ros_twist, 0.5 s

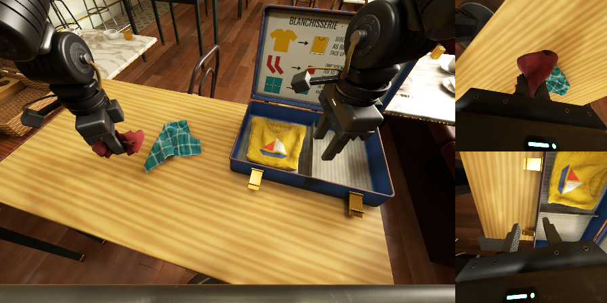R 384 -199 249, 0 -1 -100, 100 1 0, 46. L 417 258 202, 0 0 -100, 92 38 1, 13. Base. Head 0 52. Camera 125 0 556, 61 0 -79, 0 -100 0

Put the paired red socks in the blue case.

right_twist: {linear: {x: 0.000, y: 0.000, z: 0.000}, angular: {x: 0.00, y: 0.00, z: 0.00}}
right_gripper: {position: 0.046}
left_twist: {linear: {x: 0.000, y: 0.000, z: 0.000}, angular: {x: 0.00, y: 0.00, z: 0.00}}
left_gripper: {position: 0.006}
cmd_vel: {linear: {x: 0.000, y: 0.000}, angular: {z: -0.035}}
head: {pan: 0.00, tilt: 0.00}
